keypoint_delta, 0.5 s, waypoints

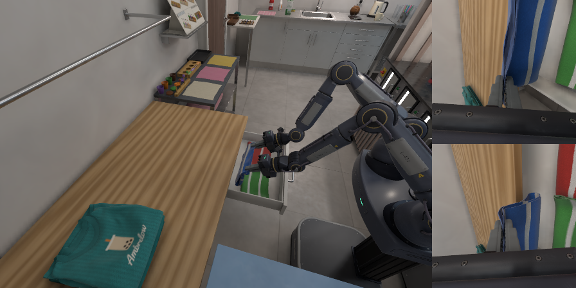R 203 744 757, -83 52 18, 50 85 -15, 4. L 156 744 601, -82 52 24, 50 85 -15, 4. Base. Camera 1650, 0 69 72, 100 0 0

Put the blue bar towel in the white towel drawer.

R498514502502504499498496501 L498514504498496501502504499 B500500500
